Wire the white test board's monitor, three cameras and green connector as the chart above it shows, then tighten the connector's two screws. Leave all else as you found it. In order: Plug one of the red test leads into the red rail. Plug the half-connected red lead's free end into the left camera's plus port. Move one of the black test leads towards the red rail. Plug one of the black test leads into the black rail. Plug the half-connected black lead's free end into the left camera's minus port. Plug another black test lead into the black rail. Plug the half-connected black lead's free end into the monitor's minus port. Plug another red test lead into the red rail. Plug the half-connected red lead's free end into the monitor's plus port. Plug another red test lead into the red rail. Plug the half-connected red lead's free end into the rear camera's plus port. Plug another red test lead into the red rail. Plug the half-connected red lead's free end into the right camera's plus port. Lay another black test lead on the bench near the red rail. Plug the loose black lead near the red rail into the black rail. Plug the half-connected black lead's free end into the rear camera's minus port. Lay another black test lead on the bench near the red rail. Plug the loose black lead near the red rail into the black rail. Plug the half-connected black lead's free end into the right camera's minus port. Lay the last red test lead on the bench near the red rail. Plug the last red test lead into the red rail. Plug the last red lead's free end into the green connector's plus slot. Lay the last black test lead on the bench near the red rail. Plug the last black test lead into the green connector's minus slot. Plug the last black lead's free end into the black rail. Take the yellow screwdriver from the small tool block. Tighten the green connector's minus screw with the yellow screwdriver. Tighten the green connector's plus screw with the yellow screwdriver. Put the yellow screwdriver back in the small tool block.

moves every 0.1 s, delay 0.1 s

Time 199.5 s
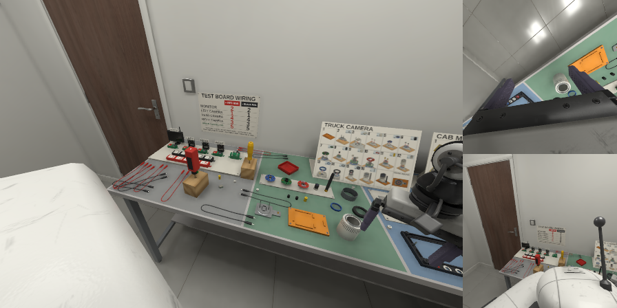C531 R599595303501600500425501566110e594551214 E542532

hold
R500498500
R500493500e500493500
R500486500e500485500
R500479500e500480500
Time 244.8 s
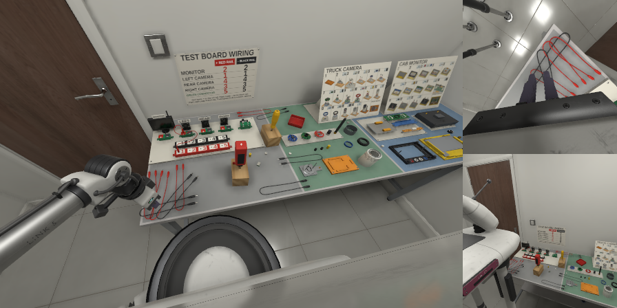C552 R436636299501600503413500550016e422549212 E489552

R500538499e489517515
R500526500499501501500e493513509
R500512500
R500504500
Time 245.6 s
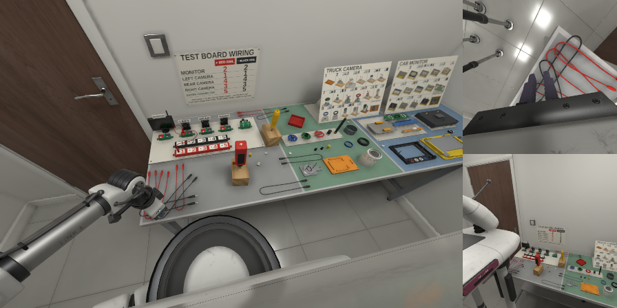C552 R436651298500600500417500555016e417557217 E489552

R501526500
R501522500
R501514499
R500508499
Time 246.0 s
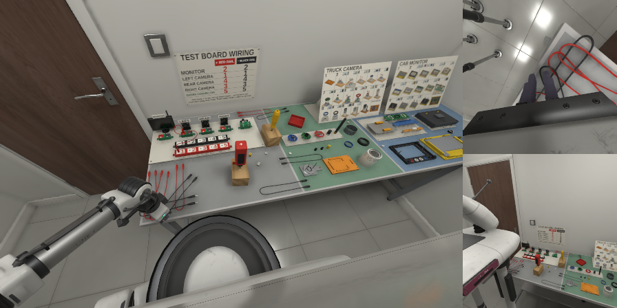C552 R437661298500600500417500555016e415564219 E489552

R499505500
R500504500
hold
hold
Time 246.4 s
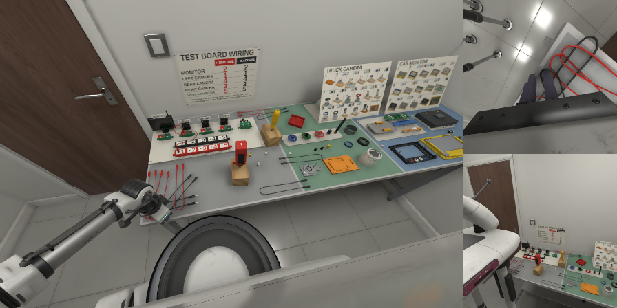C552 R436663298500600500417500555016e415566219 E489552

hold
R500501501
R500502500
R500502500
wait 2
R500502500500500500484
R500501500
hold
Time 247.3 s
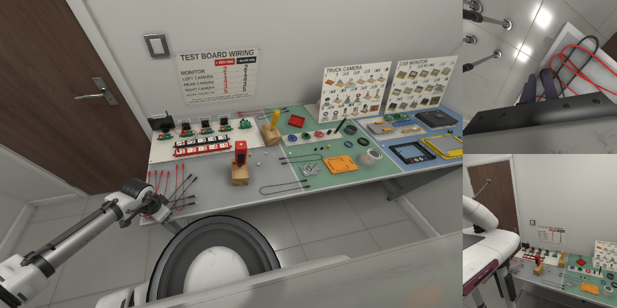C552 R436664298500600500417500555016e415566219 E489552

hold
hold
hold
hold
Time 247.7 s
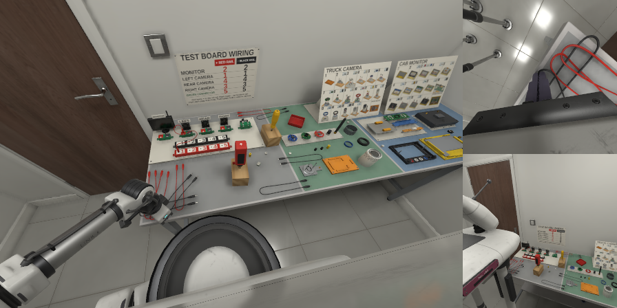C552 R437664298500600500417500555001e415566219 E489552

hold
hold
R499490501e501489498
R500479502
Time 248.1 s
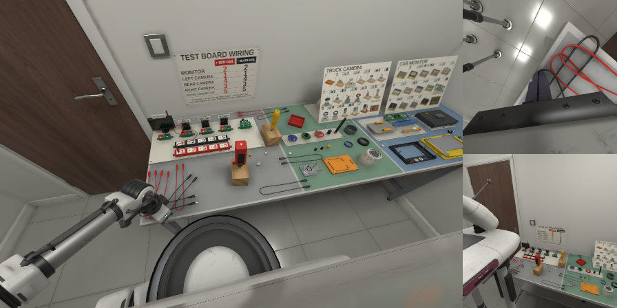C552 R437663298500600500417500555001e415566219 E489552

R501472502
R502469503
R503466505
R505464507
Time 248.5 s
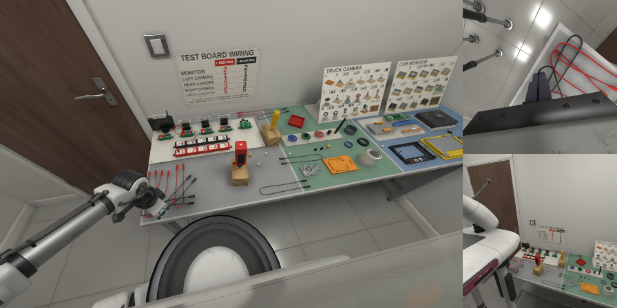C552 R437651299500600500417500555001e416559218 E489552

R505463508e506478502
R505463509e505481502
R506463509e502494501
R506462509e500500500
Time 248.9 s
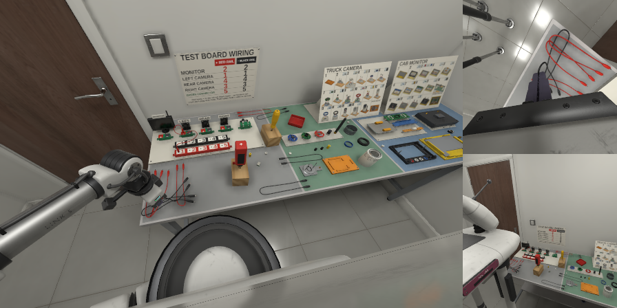C552 R440632303500600500417500556001e419549219 E489552

R505461509
R505461510e499497505
R506460511e496502508
R505460511
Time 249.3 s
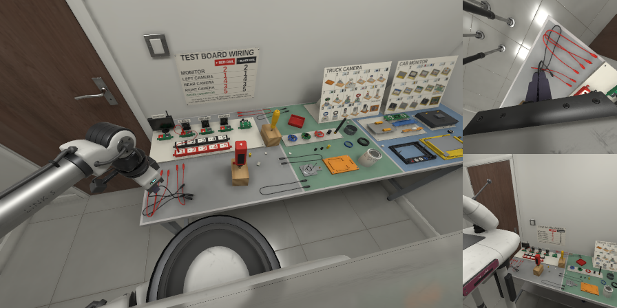C552 R442617307500600500417500556001e419548219 E489552

R505460511
R506459512e496498515
R506459511e496499516
R505461511e500490515
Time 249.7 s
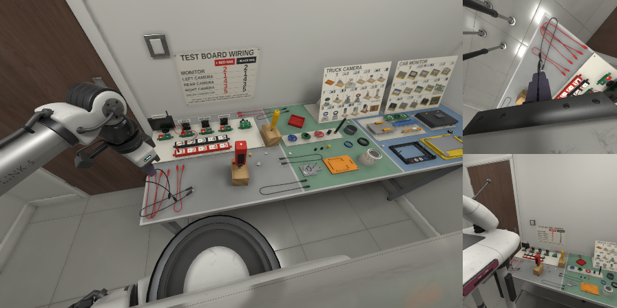C552 R445596312500600500417500556001e418546226 E489552

R504466509e503484512
R504474507
R502486504
hold
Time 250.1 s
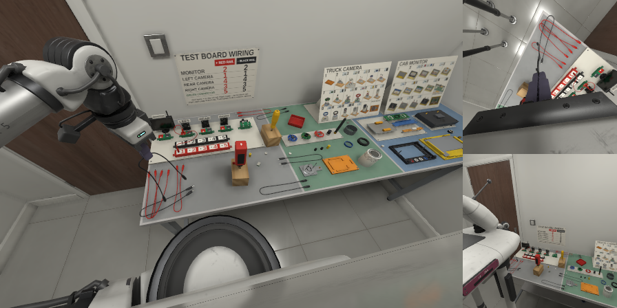C552 R447585315500600500417500556001e419541230 E489552

hold
hold
hold
hold
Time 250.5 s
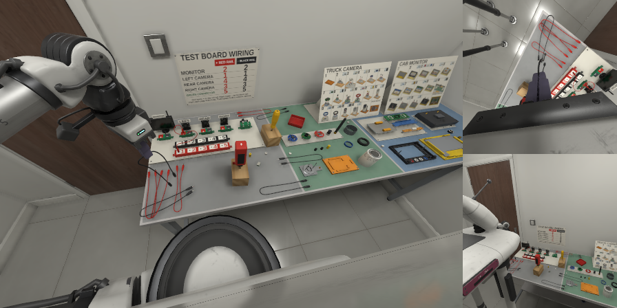C552 R447585315500600500417500556001e419541230 E489552

hold
hold
hold
hold
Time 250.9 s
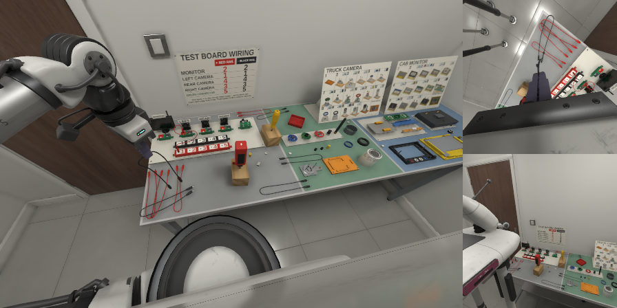C552 R447585315500600500417500556001e419541230 E489552

hold
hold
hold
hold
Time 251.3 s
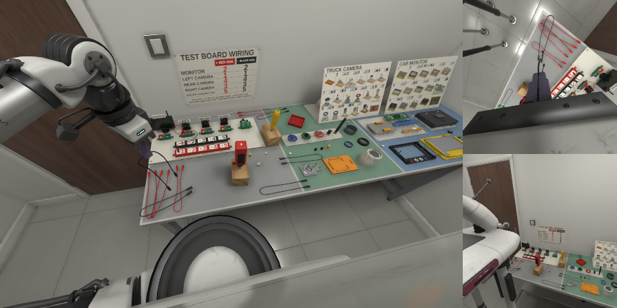C552 R447585315500600500417500556001e419541230 E489552

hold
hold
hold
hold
